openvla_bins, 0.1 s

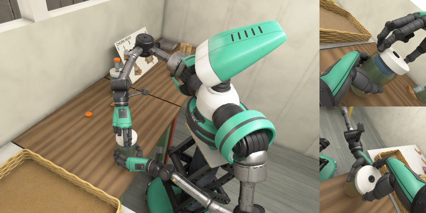R -145 127 947, -10 77 63, 20 64 -74, 84, tips 14 -3 125, 24 96 126, 7 96 125, -10 40 60, -21 40 54. L -149 196 998, -44 -41 80, 90 -20 39, 85, tips 15 1 125, 21 -99 125, 4 -100 125, -13 -98 122, -28 -96 106. Base. Camera 880, 11 -77 -63

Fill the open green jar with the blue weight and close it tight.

128 128 128 125 152 148 186 128 128 128 128 128 128 128 128 128 128 128 127 128 129 127 128 128 128 128 128 128 188 128 128 128 128 128 128 128 128 128 128 128 128 128 128 128 128 128 128
